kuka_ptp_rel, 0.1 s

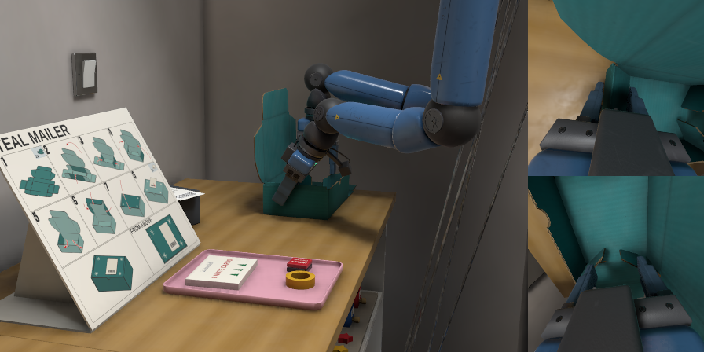R joints 3 -2 105 0 -103 -93, 422 -234 77, 1 -1 -100, 100 -1 1, 71. L joints -39 -2 94 -12 -61 39, 458 -43 50, 51 -19 -84, -9 -98 17, 42. Torso joints 782. Camera 83 1412 401, 27 -94 -20, -96 -28 0

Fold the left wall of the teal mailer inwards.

R: GRIP(71.6)
L: PTP_REL {A1 -1.81, A2 0.93, A3 -1.88, A4 -4.41, A5 -1.78, A6 2.63}
L: GRIP(41.8)
